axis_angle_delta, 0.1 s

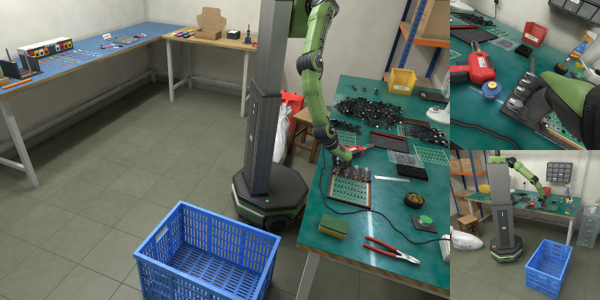R 93 -562 788, 11 19 -98, 88 -47 0, 11, tips 15 33 124, 24 60 125, 6 58 124, -10 40 66. Base. Camera -652 -1603 1594, 16 83 -54, 98 -17 4

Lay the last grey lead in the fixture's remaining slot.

position: -0.1 0.0 0.0; rotation: 0.70 0.72 0.01 0.2; gripper: 0.0; thumb: 0.0 0.4 -0.1; index: 0.0 -0.2 0.0; middle: 0.0 0.0 0.1; ring: 0.0 0.1 0.0
base: 0.0 0.0 0.0
